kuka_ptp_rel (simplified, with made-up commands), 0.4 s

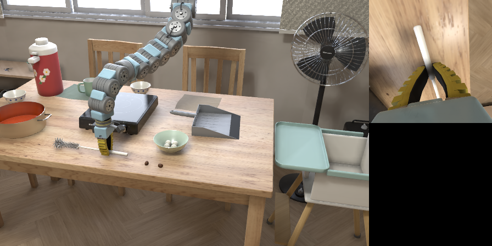R joints -4 15 17 11 24 -31 -109, 675 -216 15, 0 0 -100, 100 -2 0, 10. Torso joints 314. Base. Camera 1860 350 819, -87 -18 -46, -20 98 0

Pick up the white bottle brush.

PTP_REL {A1 2.26, A2 -0.24, A3 -0.40, A4 3.09, A5 8.10, A6 -3.69, A7 24.04}
GRIP(3.7)
